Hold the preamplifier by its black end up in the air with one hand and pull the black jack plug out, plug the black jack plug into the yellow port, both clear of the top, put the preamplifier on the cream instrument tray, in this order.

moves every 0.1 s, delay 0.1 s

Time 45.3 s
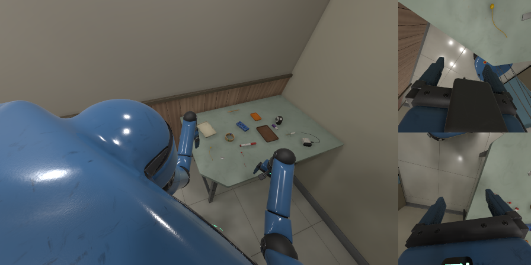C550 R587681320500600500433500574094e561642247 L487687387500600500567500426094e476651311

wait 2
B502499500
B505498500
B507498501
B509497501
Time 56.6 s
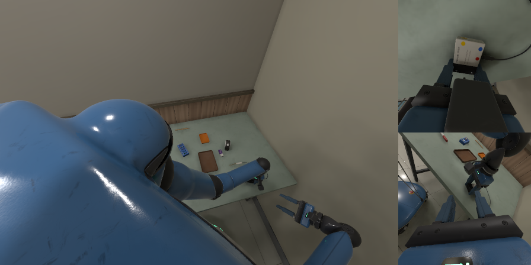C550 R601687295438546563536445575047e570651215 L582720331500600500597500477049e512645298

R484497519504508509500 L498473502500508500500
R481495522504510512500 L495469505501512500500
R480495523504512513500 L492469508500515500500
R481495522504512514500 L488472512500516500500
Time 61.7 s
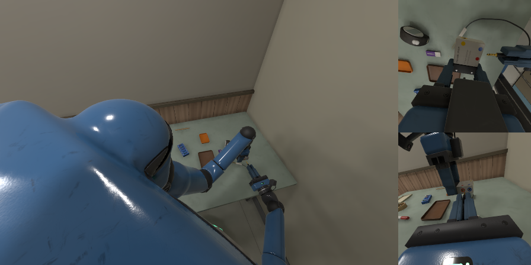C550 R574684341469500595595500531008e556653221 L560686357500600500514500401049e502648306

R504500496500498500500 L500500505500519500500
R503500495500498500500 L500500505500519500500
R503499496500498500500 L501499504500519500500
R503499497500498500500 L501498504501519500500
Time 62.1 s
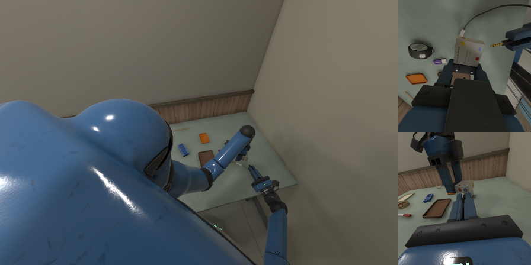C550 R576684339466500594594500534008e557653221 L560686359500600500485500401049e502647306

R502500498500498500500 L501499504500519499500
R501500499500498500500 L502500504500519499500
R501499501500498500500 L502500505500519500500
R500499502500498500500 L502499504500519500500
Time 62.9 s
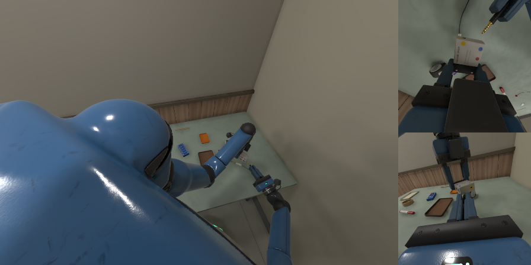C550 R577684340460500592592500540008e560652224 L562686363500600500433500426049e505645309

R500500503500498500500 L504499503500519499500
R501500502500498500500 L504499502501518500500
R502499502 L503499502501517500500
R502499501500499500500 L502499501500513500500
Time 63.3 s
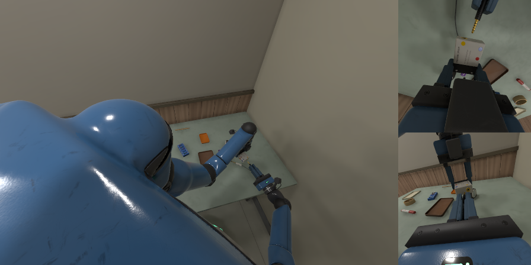C550 R577684342458500591591500542008e562651227 L564686364501600500415501448049e506644310

R501500500 L502499500500508500500
hold
L500500500
hold
hold
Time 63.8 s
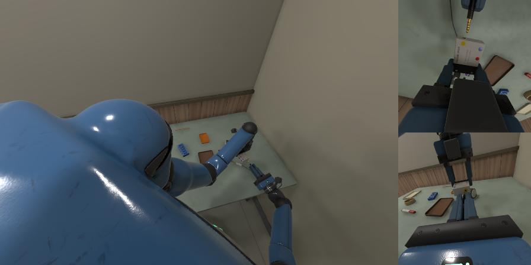C550 R577684342457500590590500543008e563650228 L564686364501600500410501457049e506644311

hold
R500499502500499500500
R501499504
R500499505499500499500
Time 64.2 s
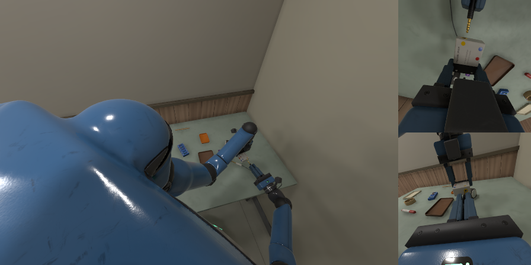C550 R577684342456500590590500544008e563650229 L564686364501600500410501457049e506644311

R498500505499500499500 L500499500
R498500504
R498500504
R498499504
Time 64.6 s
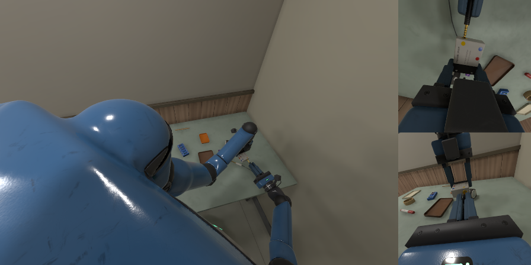C550 R577684344456501590590500544008e564649231 L564686364501600500410501457049e506644311

R497499505 L500499499499501500500
R497500505
R497500505
R497500505
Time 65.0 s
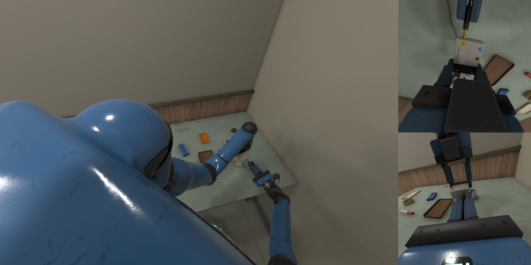C550 R576684346456501590590500544008e564648232 L564686364500600500410500457049e506644311

R497500505
R497500505
R497500505
R497500506
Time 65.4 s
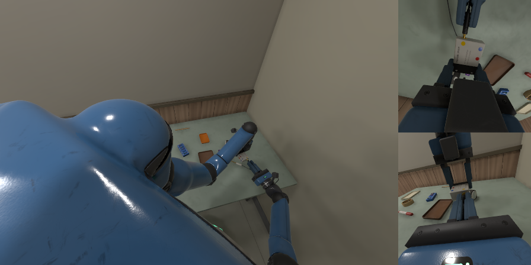C550 R575684348456501590590500544008e565647234 L564686365500600500410500457049e506644311

R496499507
R496499507
R495499508
hold
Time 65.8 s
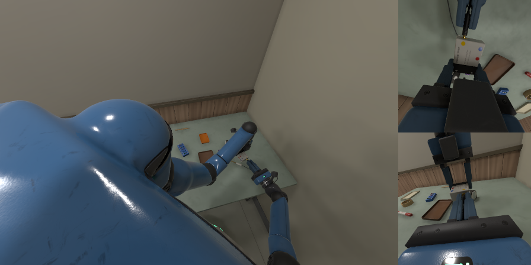C550 R575684349456501590590500544008e565647235 L564686365500600501410500456049e506644311

hold
R498499503
R499499501
R500500499
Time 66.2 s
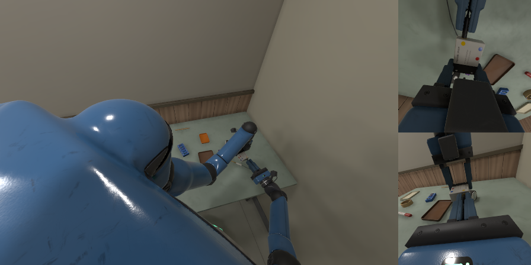C550 R575684350456501590590500544008e565647235 L564686365500600501410500457049e506644311

R500500497
R501500496
R501500497
hold
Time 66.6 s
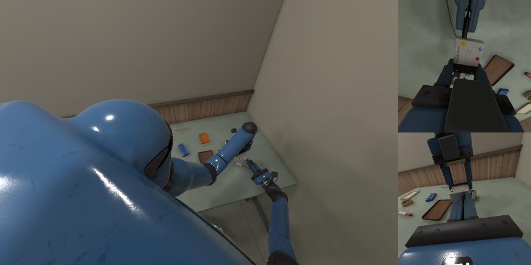C550 R575684349456501590590500544008e564647234 L564686364500600500410500457049e506644311

hold
hold
hold
hold
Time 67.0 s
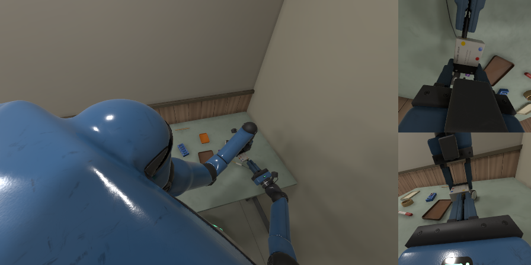C550 R575684348456501590590500544008e565647234 L564686364500600500410500457049e507644311

hold
hold
hold
hold
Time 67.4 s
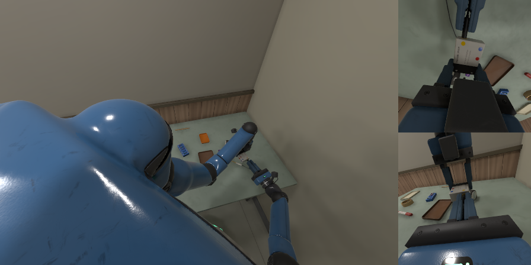C550 R575684348456501590590500544008e565647234 L564686364500600500410500457049e507644311

hold
hold
hold
hold
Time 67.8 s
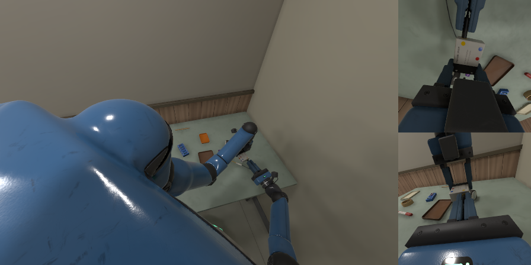C550 R575684348456501590590500544008e564647234 L564686364500600500410500457049e507644311

hold
hold
hold
hold
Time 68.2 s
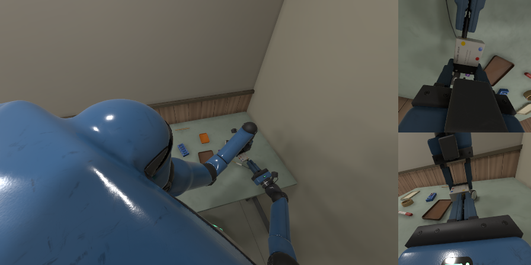C550 R575684348456501590590500544008e565647234 L564686364500600500410500457049e507644311

hold
hold
hold
hold
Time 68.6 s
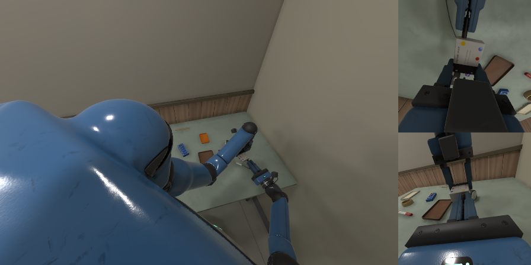C550 R575684348456501590590500544008e565647234 L564686364500600500410500457049e507644311

hold
hold
hold
hold
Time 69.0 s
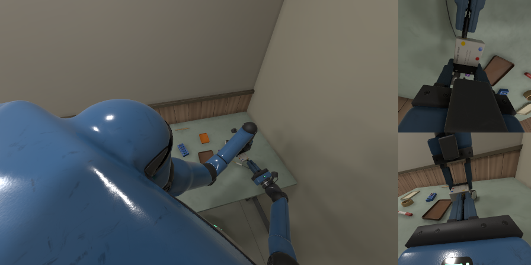C550 R575684348456501590590500544008e565647234 L564686364500600500410500457049e506644311

hold
hold
hold
hold
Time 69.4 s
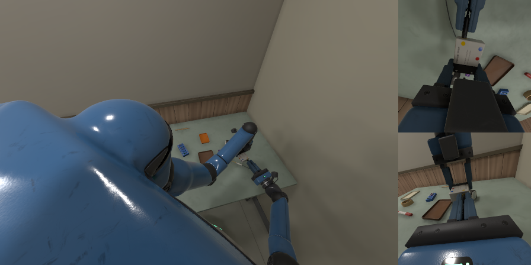C550 R575684348456501590590500544008e565647234 L564686364500600500410500457049e506644311

hold
hold
hold
hold
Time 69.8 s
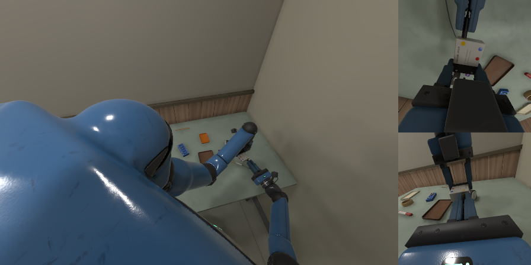C550 R575684348456501590590500544008e565647234 L564686364500600500410500457049e506644311

hold
hold
hold
hold
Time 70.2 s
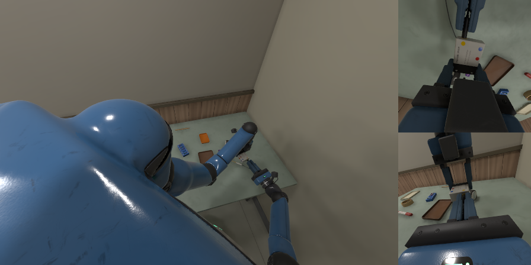C550 R575684348456501590590500544008e565647234 L564686364500600500410500457049e506644311

hold
hold
hold
hold
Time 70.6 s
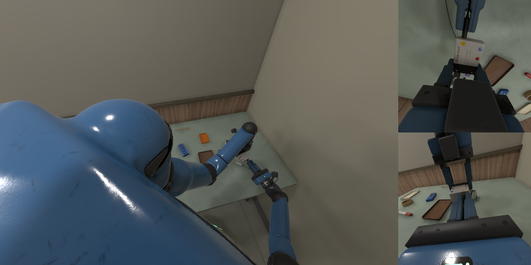C550 R575684348456501590590500544008e565647234 L564686364500600500410500457049e506644311

hold
hold
hold
hold
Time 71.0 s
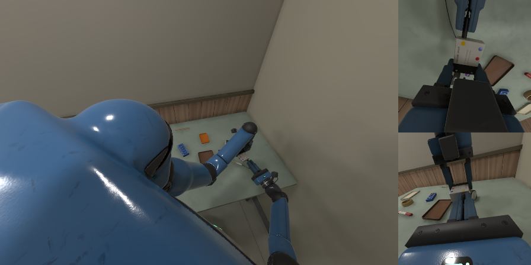C550 R575684348456501590590500544008e565647234 L564686364500600500410500457049e506644311

hold
R500500500
R499500501500500500514
hold
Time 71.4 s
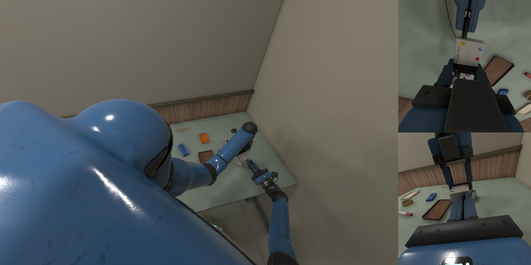C550 R575684349456501590590500544008e565647234 L564686364500600500410500457049e506644311

hold
hold
hold
hold
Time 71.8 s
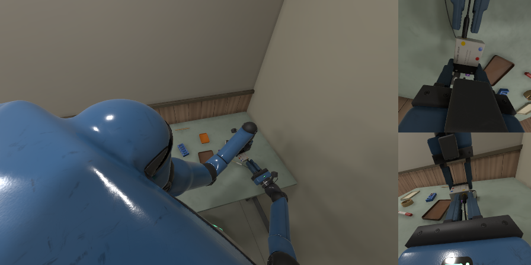C550 R575684349456501590590500544022e565647234 L564686364501600500409500458049e507644311

R500499499
R502499497
R504499493500500500525
R507499484 L499497501501499499500
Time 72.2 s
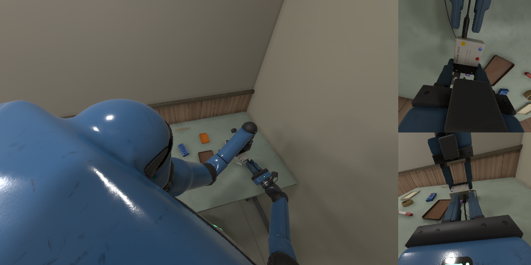C550 R575684348456501590590500544022e565647234 L564686364501600500409500458049e507644311

R511500475 L498494502501499498500
R515500466499500500500 L497489503502499497500
R518500461498500499500 L496485505503499496500
R517501461497500499500 L494479508504498494500
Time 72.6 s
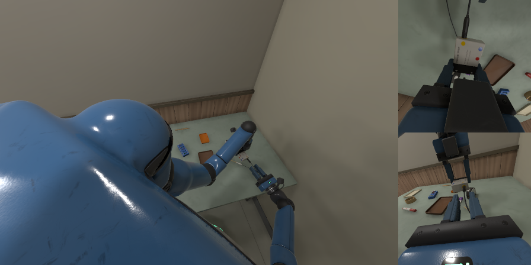C550 R580684338456502590590500544031e563651225 L564684365503600502410504457049e505644311

R514501465496500498500 L492474511505497493500
R509501475496500498500 L491468513506497491500
R505501485497500499500 L490463515507496490500
R502501494 L489458517508495489500
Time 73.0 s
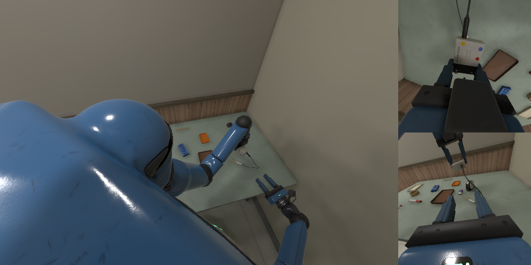C550 R586685323457508590590500543047e559654216 L561672370514599510413517454049e502646311

R501500498 L487454519509495488500
R500499500 L486452519509495487500
L485451519510495487500
L483451518510494488500
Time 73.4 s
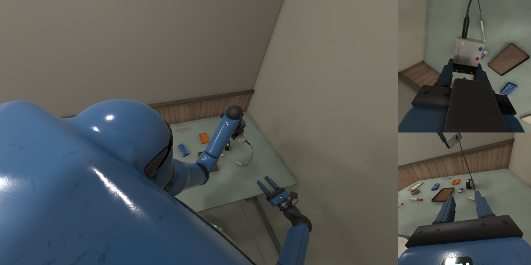C550 R587685321457510590590501543047e559654214 L555653378531592524422539451049e498646313

L481452518510494489500
L478454519509494489500
L475456520509493490500
L471461520508492492500
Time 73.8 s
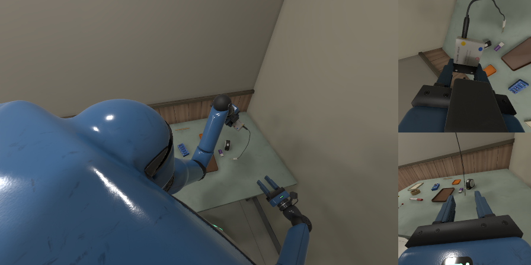C550 R587685322457509590590501543047e559654215 L547632386543581540435559452049e495645318

L468464520507491493500
L464469520506490493500
L460473521505490494500
L457478521504489496500
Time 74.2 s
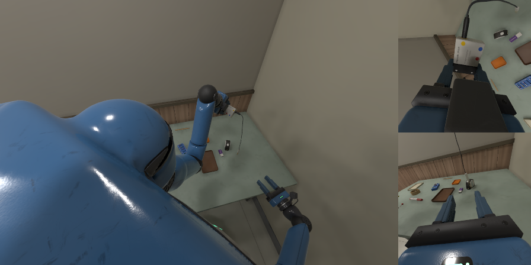C550 R587685322457509590590501543047e559654214 L533616395546570554449571451049e490643324

L454484520503488497500
L452489520502487498500
L450492520500487499500
L448495518499486499500
